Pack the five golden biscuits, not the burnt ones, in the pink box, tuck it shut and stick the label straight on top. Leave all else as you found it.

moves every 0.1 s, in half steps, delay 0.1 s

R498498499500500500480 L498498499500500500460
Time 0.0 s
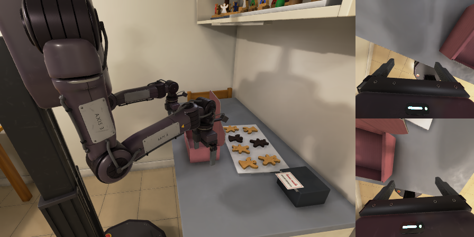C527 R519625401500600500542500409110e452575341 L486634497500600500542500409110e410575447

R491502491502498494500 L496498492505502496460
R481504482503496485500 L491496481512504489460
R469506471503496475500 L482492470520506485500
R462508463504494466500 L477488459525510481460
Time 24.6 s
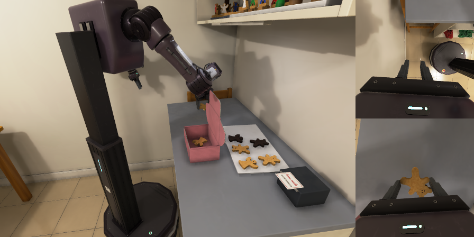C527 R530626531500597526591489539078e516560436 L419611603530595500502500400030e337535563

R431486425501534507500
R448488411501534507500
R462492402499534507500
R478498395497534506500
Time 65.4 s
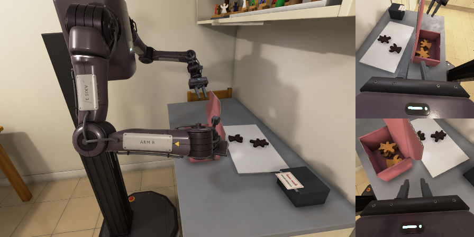C527 R535621404526575561594495466030e446568355 L533605501513566426401501484030e453543558

R522466516508466502500e596466467 L506520492e540494486
R518464516508466502500e594462477 L498506498502502500500
R516462514508466502500e594456481 L494500500
R516464514510468502500e592446479
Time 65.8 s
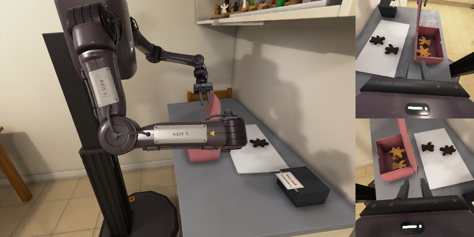C527 R541614407507571570600498492030e466560349 L534609499507567426400500490030e458542556

R514472510510474502500e578446481
R510482504506482502500e558456490
R502490500e534476496
R498494500502498500500
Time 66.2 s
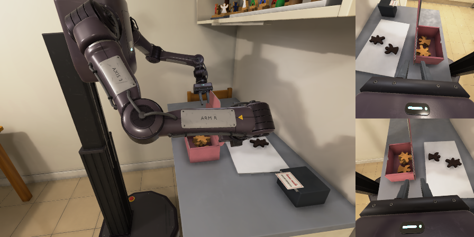C527 R544609409493567574600500509030e477550345 L535609499507567426401500490030e458542556

R494496500
R496498500500500500500
hold
hold
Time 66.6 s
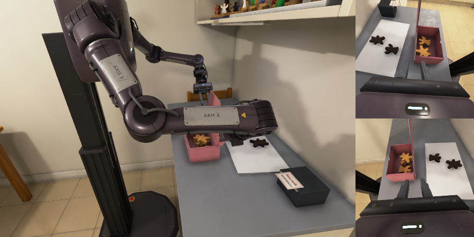C527 R543609409493567574600500510030e477550345 L534609499508567426401500490030e458542556

hold
hold
R496496500 L496496500
R494496500 L494496500
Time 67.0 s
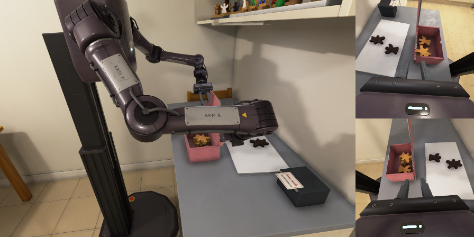C527 R544609409493567574600500510030e477550345 L535609499507567426401500490030e458542556

hold
L496498498
hold
hold
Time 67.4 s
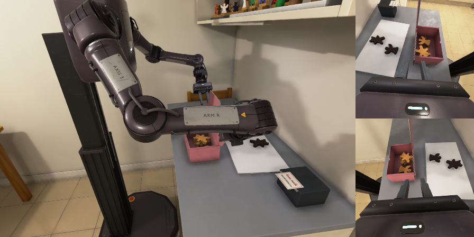C527 R543609409493567574600500510030e477550345 L534609499507567426401500490030e457542556

R496508514500498500500e510498506 L496510490
R494518528500498500490e512496506 L494522482500498500490
R494522532e512496506 L494526476
R492524532e512496508 L498522474
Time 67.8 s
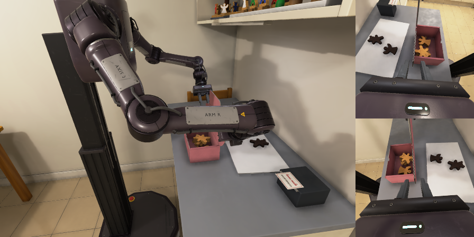C527 R543612414492567574599500511030e478550345 L534613496508567426401500489030e457544555

R494522528e512496508 L500520474
R496520522e512496506 L500518480
R496512512 L498510488
hold
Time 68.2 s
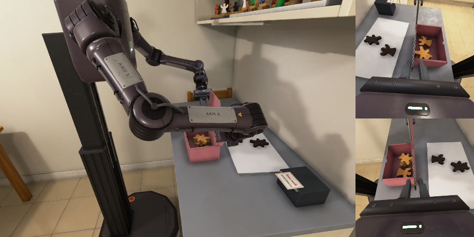C527 R542617419492567574599500511020e480549346 L534617491508567426401500489020e458546552

hold
R496498500500500500480 L498498500500500500480
hold
hold
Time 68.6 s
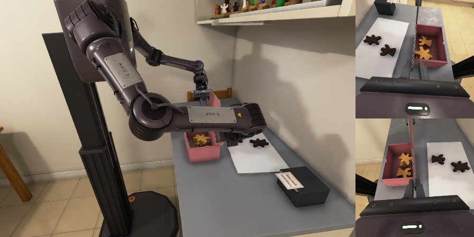C527 R542617419492567574599500511003e480549346 L534617491508567426401500489020e458546552

hold
hold
hold
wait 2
R494498500500508500504 L494498498500492500504
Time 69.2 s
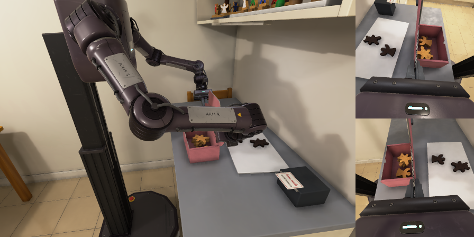C527 R542617419492567574599500511002e480549346 L534617491508567426401500489002e458546552

R490498500500518500500 L490498498500482500500
R484500500500528498500 L484498496500472498500
R480500500500534498500 L480498494500468498500
R480500502500534500500 L480498492500466500500
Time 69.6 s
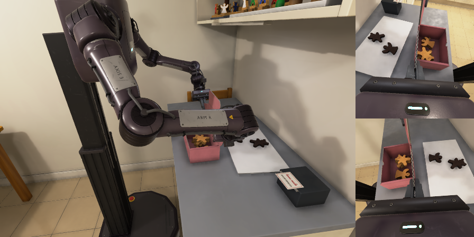C527 R541617419502567574600500498002e472551342 L533617491518567428403500477002e450547555

R484500504500536500500 L484498492498464500500
R486500506500536500500 L488500492498464500500
R484500506500536500500 L488498490500464500500
R484500506500536500500 L488498488500464500500
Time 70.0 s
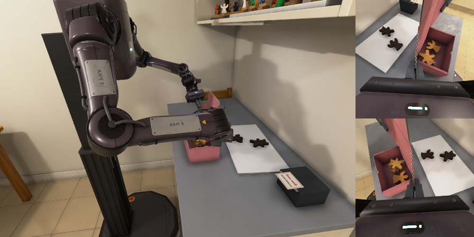C527 R537617419524567570595500468003e453554336 L529617490538567436414500449002e433548558

R484500508500536500500 L486500488500464500500
R486500510500536500500 L488500486498464500500
R486500510500534500500 L488498486498464500500
R486500510502534500500 L490498486500466500500
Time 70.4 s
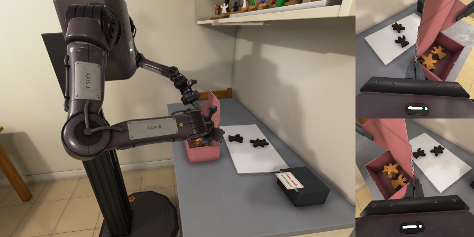C527 R534617421541567562584500445003e444555336 L527617488553567448430500429002e425549557

R488500512502536500500 L492500484500466500500
R488500512500536500500 L492500484498464500500
R488500514500534498500 L490500484498466498500
R490500514502534498500 L492498484500466498500
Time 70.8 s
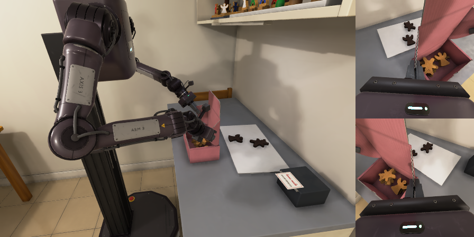C527 R532617423556567548566500424003e434558340 L525617485565567464452500412003e416553551

R490500514502534500500 L494498482500466500500
R492500514500534500500 L496500482498464500500
R494500516500534500500 L496500482498464500500
R494500516502536500500 L498500484500466500500
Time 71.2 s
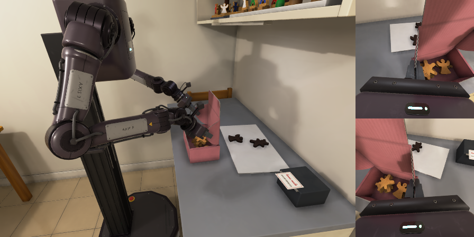C527 R530617426568567529540500408003e425565353 L523617482573567486481500402003e410562537

R494500516502536498500 L498500482500466498500
R494500514502532496500 L498500484498468496500
R492502512502528494500 L494502484498472494500
R488508506504516482500 L488508490500484482500e498508472
